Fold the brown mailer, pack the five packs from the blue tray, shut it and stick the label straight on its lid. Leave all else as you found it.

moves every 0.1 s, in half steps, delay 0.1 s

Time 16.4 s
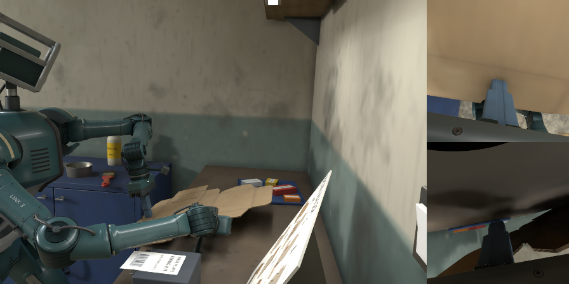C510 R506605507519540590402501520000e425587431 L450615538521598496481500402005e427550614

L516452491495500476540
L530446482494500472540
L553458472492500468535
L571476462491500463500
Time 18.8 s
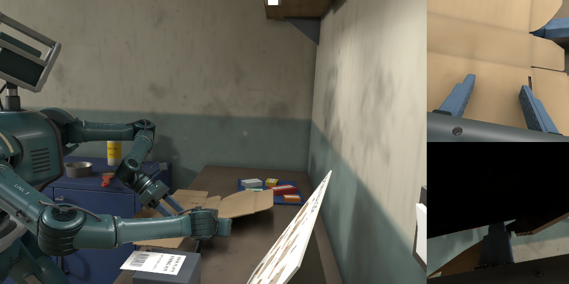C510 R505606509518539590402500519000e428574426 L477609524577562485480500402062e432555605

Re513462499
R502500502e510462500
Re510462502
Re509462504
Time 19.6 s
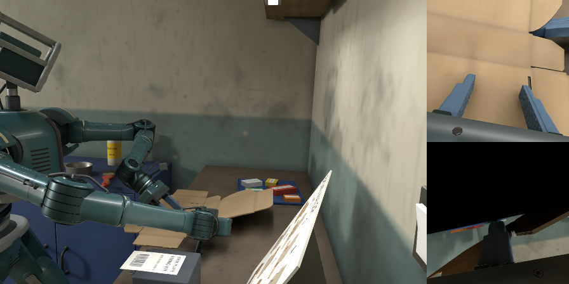C510 R506606509518539590402500520000e432561427 L477609524577562485480500402062e432555605

R504498511
R506496520
R509494524
R507494524
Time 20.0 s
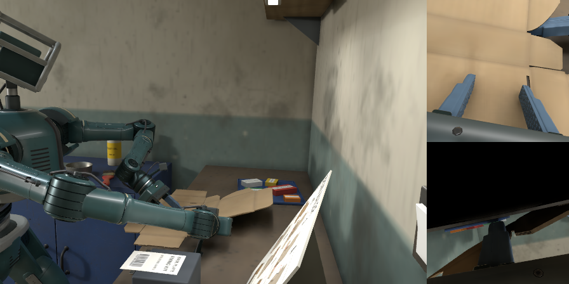C510 R506606511518539590402500520000e433560429 L477609524577562485481500402062e432555605

R505496515
R502498509 L497524504
hold
hold
R492466509504484501500
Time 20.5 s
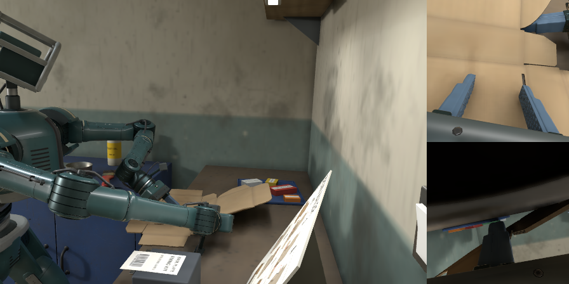C510 R507605513518540590402500520000e433560431 L477609524577562485480500402062e432555605

R479438512504470501500
R470432514504476499500
R465446513
R459458512e486462460
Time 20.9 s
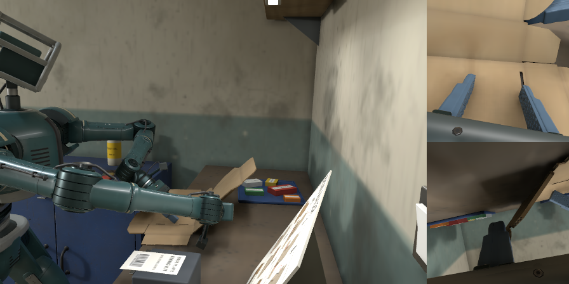C510 R502596515505538592400500505000e433556430 L477608524577562485480500402062e432555605

R452462512
R444470515
R439478518
R437488517
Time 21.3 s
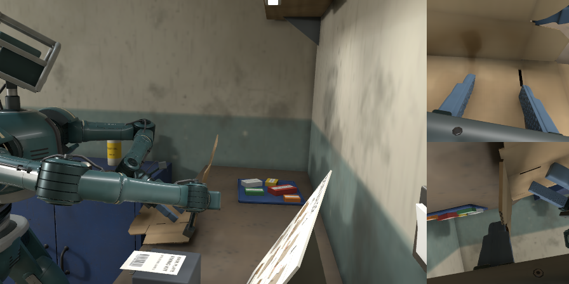C510 R492590515506538592400501506000e429550421 L477608524578561485480501402062e432555605

R437496519
R441504520
R447508519
R454508517
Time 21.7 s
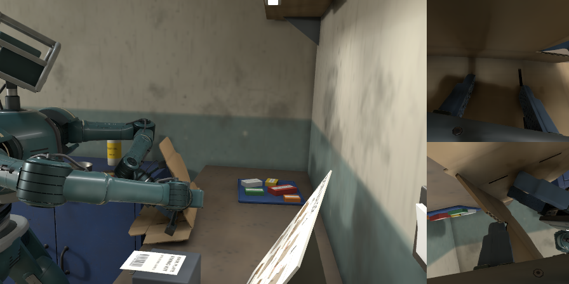C510 R481591516507538592400501507000e425549415 L476607524578561485480501402062e432555605

R467506511
R496494511
R532482511e520490529
R568480508e533490548
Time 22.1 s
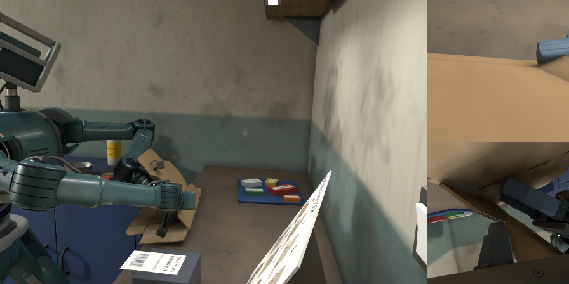C510 R480591516506538592400501506000e426549416 L475608524577561484479501402062e432556605

R589496496e537506557 L503520505500498508500
R592520491 L494508511503498515500
R582538491 L492494521503496523500
R554536487497496495500 L493476535504494531500
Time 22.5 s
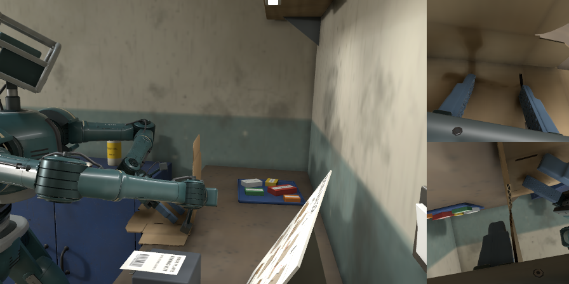C510 R497591517504537593400500505000e433553429 L476609525573566486481500402062e431554607

R527526477492490482500 L492464549505492536500
R513520468482474451500 L496472567506492538500
R510524463471458426500 L503486574506494540500
R507522465471456424500 L506494567505494536500
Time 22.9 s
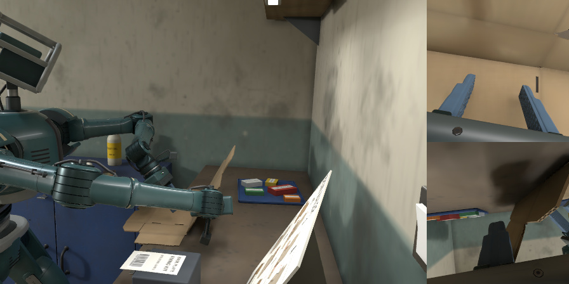C510 R503596512502544590403523490000e434555433 L475603537555583492486499401062e427546615

R500514469475462435500 L503498552502494527500
R498510471479468444500e495480485 L502500541504496521500
R496510472477468444500 L504504542504496521500
R491514467472460431500 L506522540504494528500
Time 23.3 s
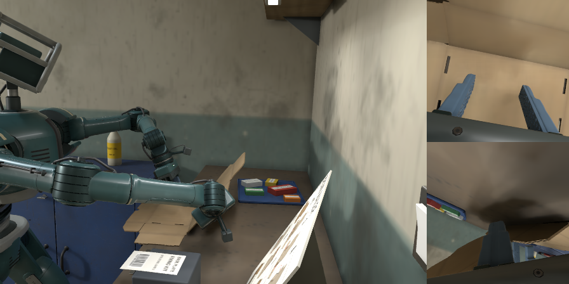C510 R503599506503558581431560460000e433552430 L475603547538593495490499401062e424545619

R484514462468452418500 L505542534506494532500
R479512473471454424500 L504546519504494529500
R476508489476464440500 L503542507503496523500
R482504500487480465500 L502532502503498513500
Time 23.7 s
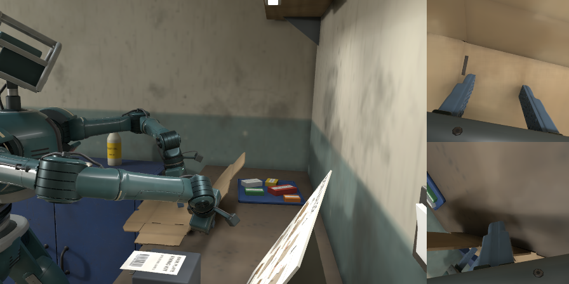C510 R500602499514569571485572433000e428549420 L476610553517598498494499400062e426548616

R494502501495492487500 L502530502
hold
L502530502
hold
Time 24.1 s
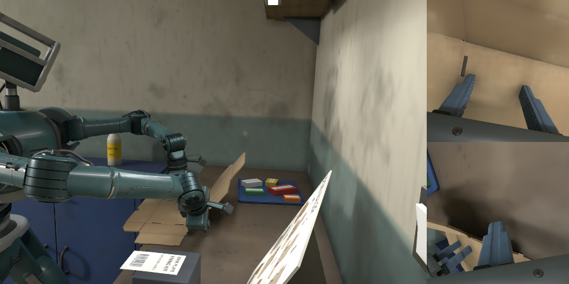C510 R498602499517570569497571429000e428548419 L476611553514599500495500400062e427548615

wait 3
R506504501
R506506499
hold
hold
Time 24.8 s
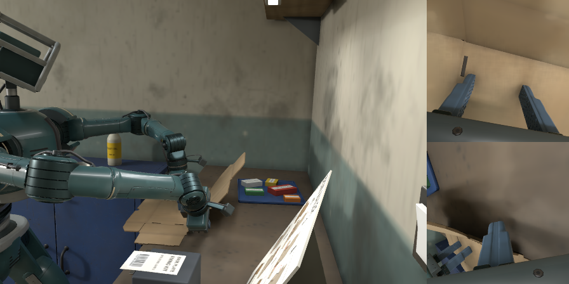C510 R498603499517570569497571429000e428549420 L476611553514599500495500400062e427548615

hold
R491512504500504500500e493488492
R476518509500506500500
R454500513500506500500
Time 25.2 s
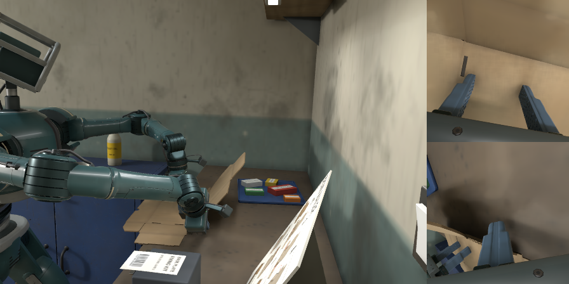C510 R495604500519570569496571429000e427547418 L476611553514599500495500400062e427548615

R437476515
R435470527
R444480541
R462488555492500500500
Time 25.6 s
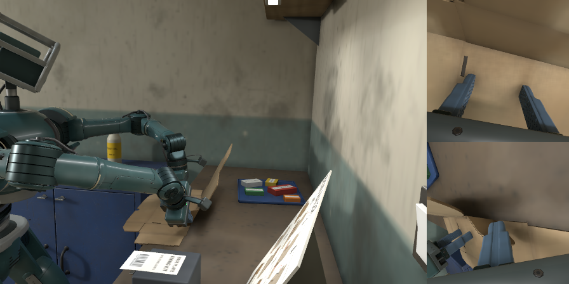C510 R483599505520570568495571429000e423539414 L476611553514599500495500400062e427548615

R477498563482502500500e524430562
R493504564475502501500e531428584
R506510560475500501500e532442592
R520514551475500501500
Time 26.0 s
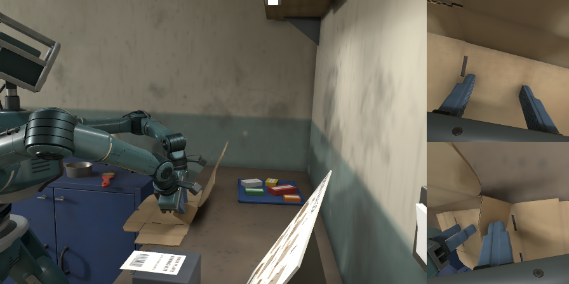C510 R479599517522580557494559419000e428526429 L476611553514599500495500400062e427548615

R525516544477502501500
R524514530477502501500
R515512517478502499500
R486510509482502496500e496474536
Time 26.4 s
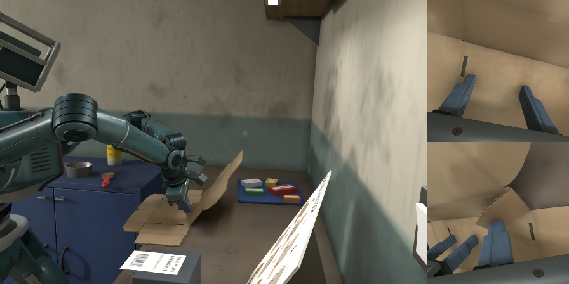C510 R483602524522588542493544411000e432521445 L476611553514599500495500400062e427548615

R452508504487502493500e485466513
R421506506488504489500e475450511
R399502513486504487500e470440524
R384494525485506485500e475446533
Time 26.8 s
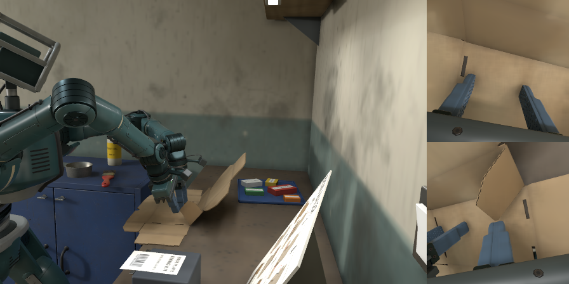C510 R468603525531589533494536407000e427512449 L476611553514599500495500400062e427548615

R379488532485506483500e473450552
R378494538485506483500e471454580
R378510538483508482500
R397536532483508484500
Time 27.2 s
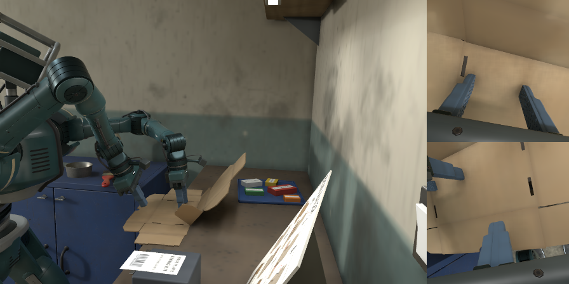C510 R441602531544587521494526404000e421502465 L476611553514599500495500400062e427548615

R423558525487506485500
R462568515488506489500e519552584
R497564505491504492500e538572541
R529546498495502495500e546566497
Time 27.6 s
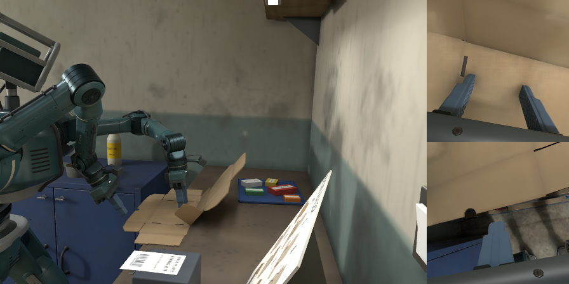C510 R431614534553584511493518402000e424511483 L476611553514599500495500400062e427548615

R544520495e537546469
R540484494e522518452
R528458496e506490454
R523446499
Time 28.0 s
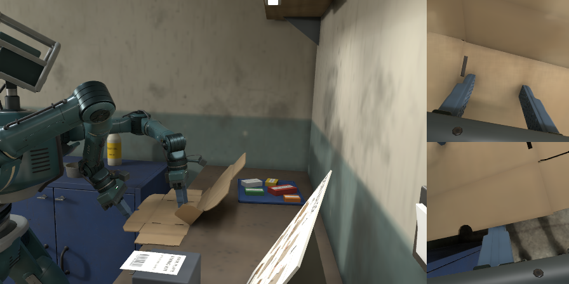C510 R437613533554584511493517402000e429516475 L476611553514599500495500400062e427548615

R529448498 L500530502
R537454500
R546458497
R554468497
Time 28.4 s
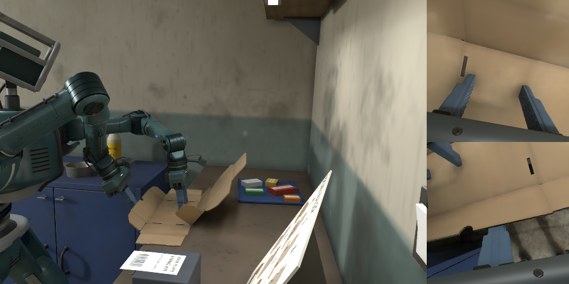C510 R443603533554584511493517402000e427511468 L476611553515599500495500400062e427548615

R556480495
R556492495
R556502495
R552514497
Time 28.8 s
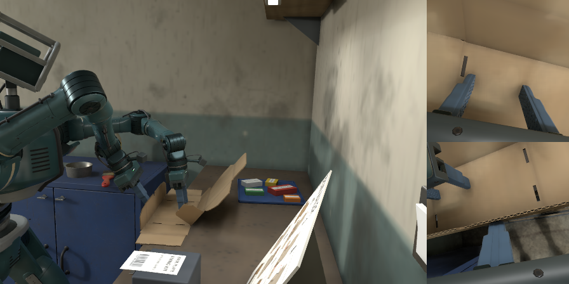C510 R453600532553584511493517402000e428512464 L476611553515599500496500400062e427548615

R546522495
R531522496
R521518498
R513514499
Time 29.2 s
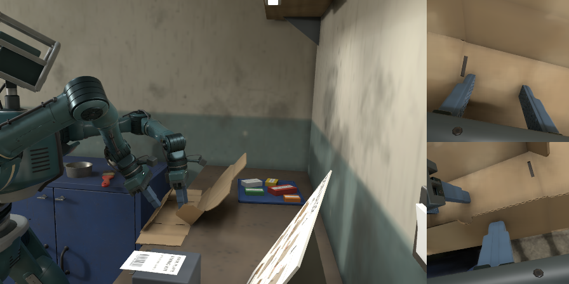C510 R459603532554583511493517402000e430515464 L476611553515599500496500400062e427548615

hold
hold
R487496495e492486500
R465486491e485476493
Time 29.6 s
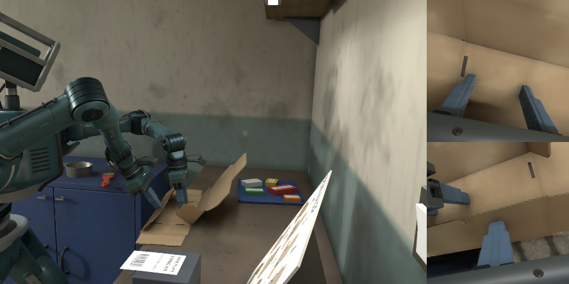C510 R458603532554583511493517402000e429514464 L476611553515599500496500400062e427548615

R443482480502500511500e483474474
R429486469501498523500e485478454
R423496457504494531500e489488436
R427510448504494538500
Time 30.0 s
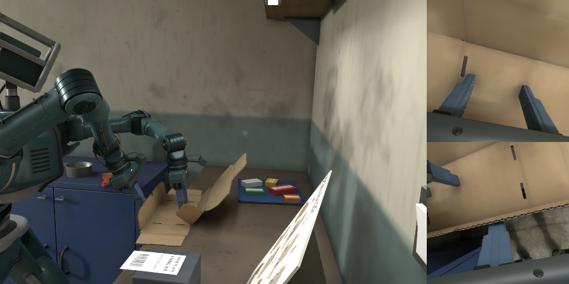C510 R444600525543589513493517402000e426510455 L476611553515599500496500400062e427548615

R455518431504494538500
R486522421503494535500
R505522429501496525500
R518518444501498515500
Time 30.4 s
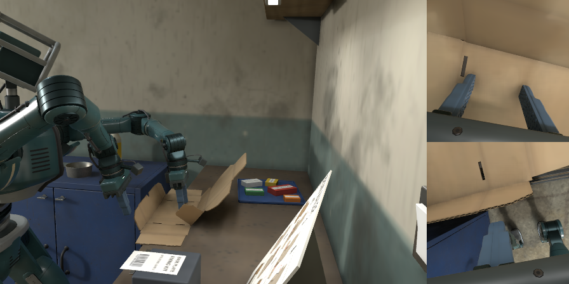C510 R439603510521596516492518402000e425515435 L476611553514599500496500400062e427548615

R553512460
R587506475
R590504501498500500500e512514509
R575508522
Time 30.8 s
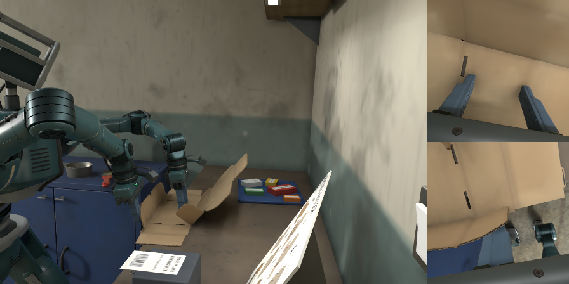C510 R452603505519597517493518402000e425520430 L476611553515599500496500400062e427548615

R557512541
R539506555
R522502560
R508500561
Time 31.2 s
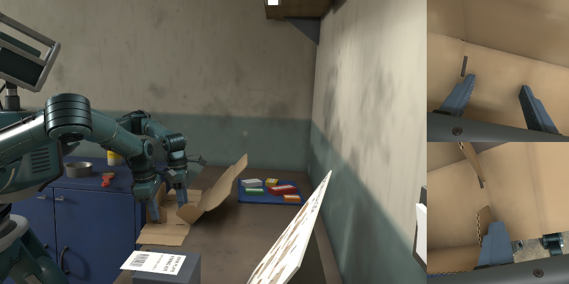C510 R460605515519597515492517402000e430522440 L476611553515599500496500400062e427548615

R494502558
R483502550
R482500535
R486500519
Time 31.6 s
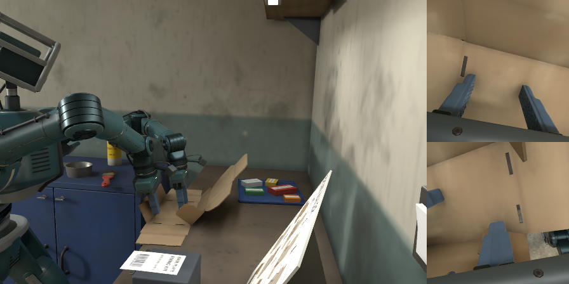C510 R457604525519597515492517402000e432522449 L476611553515599500496500400062e427548615

R494502509
R504502503
R528502494e501502496
R550500486
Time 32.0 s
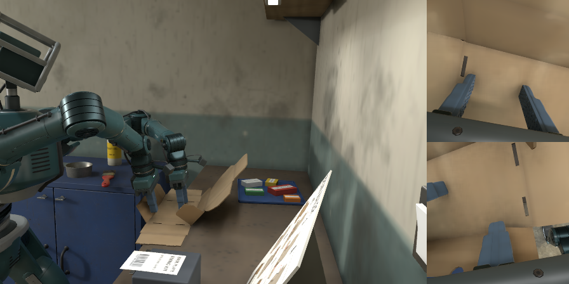C510 R458604526519597516492517402000e432522449 L476611553515599500496500400062e427548615

R563500481
R561500482 L497526504500500502460
R540502492498500502500 L494510511498498502460
R522502503496500501540 L487490524496494501460
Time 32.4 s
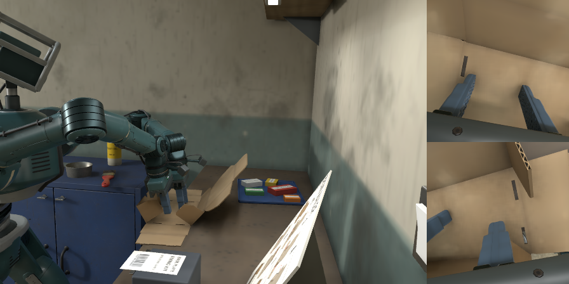C510 R469604523518597515492517402000e434525448 L476610554514599500496500400050e426548616

R512500511494500501540 L478474544492492500460
R510500510491500502540 L478464567490488500460
R508508510491500502540 L477476591490486500500
R506516509491500502540 L478494606490486500500
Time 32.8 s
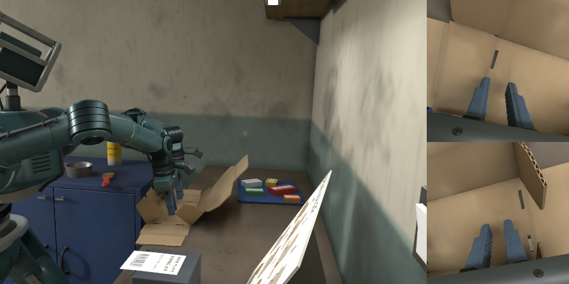C510 R471604525517598510492512401027e435526453 L471605567514599494504494400014e416547629

R505520505489500502535 L472502613489484502500
R504520503489500504500 L459504608489484502500
R504520503491500504500 L432504582489484502500
R502520500491500502500 L407506546489484502500
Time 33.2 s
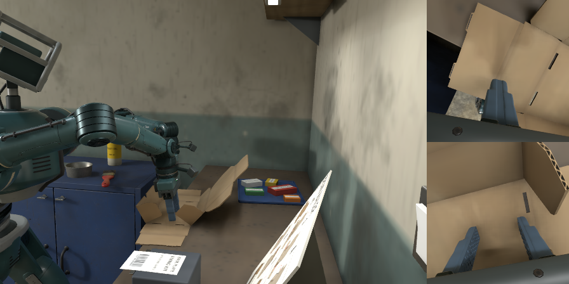C510 R472608526514599503492504400062e436529459 L462606588515598488516486402000e396550644

R500516500494500501500 L407506503490486500500
R500516498494500501500 L424506474492488500500
L457504452491490502500e494496501
L484502450493492503500e518492494
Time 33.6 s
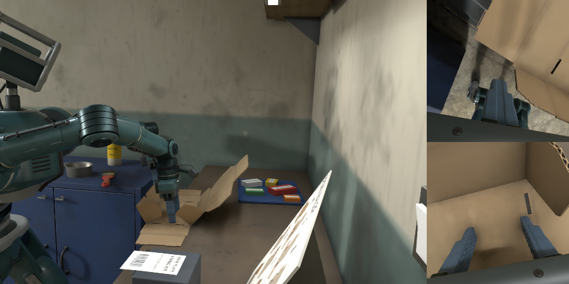C510 R472609526514599498492500400062e436529462 L446606585516597483524479405000e385551648

L499502465
hold
hold
hold
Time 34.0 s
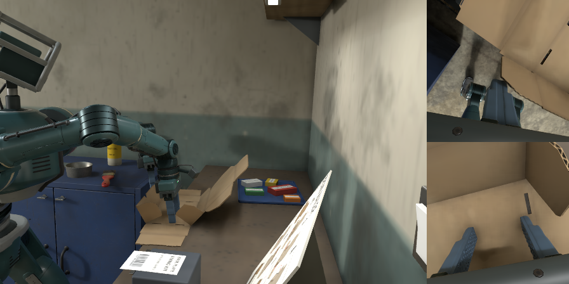C510 R472609526514599499492500400062e436529462 L446606580516597482526478406000e388550647

hold
hold
hold
L502502500
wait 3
R500518498 L544502493500496500500
R500520498 L585502483500494500500
L588502470
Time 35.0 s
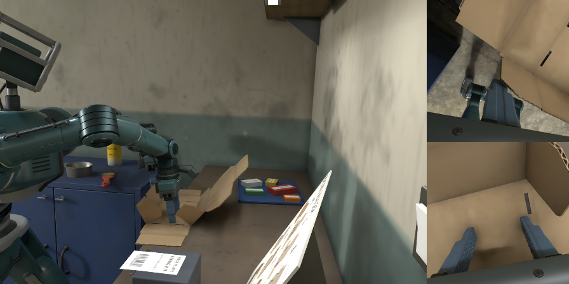C510 R472609526515599498492500400062e436529462 L451606580517597482528478407000e394550645

L566510459
L544510448
L526502442
L509500439e542488466
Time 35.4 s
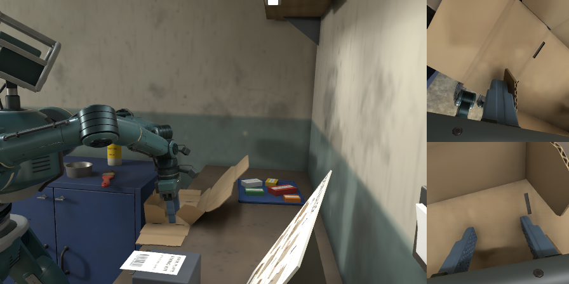C510 R472609526514599498492500400062e436529462 L464607571516597482529478407000e407550637

Re502506502 L498500440e535490471
L484502448
L474502458
L475502472
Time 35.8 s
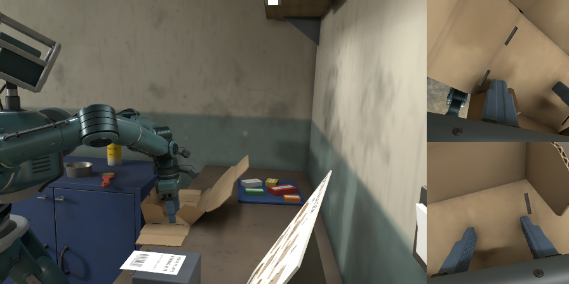C510 R472609526514599499492500400062e436529462 L462607559517597482529478407000e413548632

L483500484
L491502492
L500502498
L523502505493500503500
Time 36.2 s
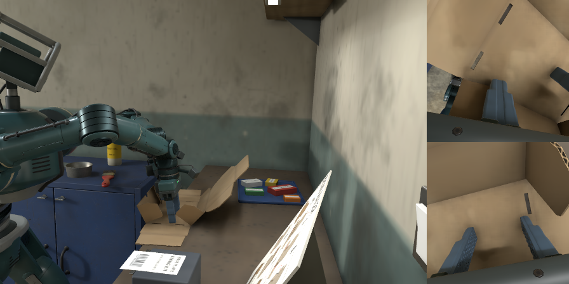C510 R472609526514599499492500400062e436529462 L459606556517597482529478407000e413548632

L546502516487500503500
L560502533481500502500
L563502552479500502500
L557500579475500503500
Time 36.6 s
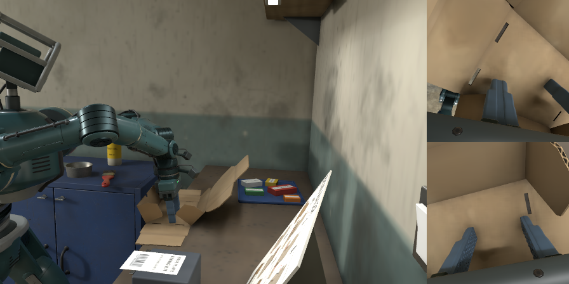C510 R472609526514599499492500400062e436529462 L468607561515595472529469409000e410551634

L547502596471500504500
L556502602469500504500
L573500591471502504500
L588500557471502502500
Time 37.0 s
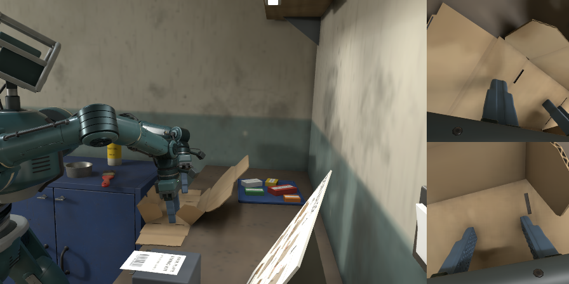C510 R472609526514599499492500400062e436529462 L479607581513587453530451418000e405556638

L597502523473502502500e564516446
L595504494475500503500
L583504473477500503500
L550508457481500502500
